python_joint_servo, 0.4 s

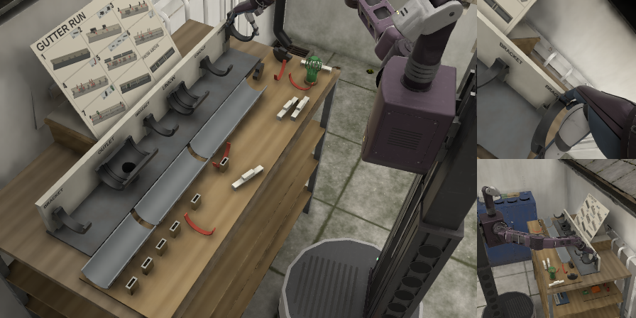R joints 104 64 -120 68 90 -41 19, 581 -463 129, 0 0 -100, 98 -21 0, 81, tips 12 -17 100, 17 95 102, 4 91 104, -10 87 102, -24 86 87. Torso joints 677. Base. Camera 187 924 1116, 18 -63 -75, -96 -29 2
arm.servo_j([1.822, 1.114, -2.100, 1.185, 1.578, -0.710, 0.339])
arm.gripper.move(0.081)
arm.move_thumb(0.012, -0.017, 0.100)
arm.move_index(0.017, 0.095, 0.102)
arm.move_middle(0.004, 0.091, 0.104)
arm.move_ring(-0.010, 0.087, 0.102)
arm.move_little(-0.024, 0.086, 0.087)
torso.move(0.677)
base.move(0.000, 0.000, 0.000)

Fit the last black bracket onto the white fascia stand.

arm.servo_j([1.803, 1.128, -2.072, 1.170, 1.631, -0.686, 0.309])
arm.move_thumb(0.011, -0.004, 0.104)
arm.move_index(0.016, 0.081, 0.106)
arm.move_middle(0.004, 0.085, 0.105)
arm.move_little(-0.024, 0.087, 0.087)
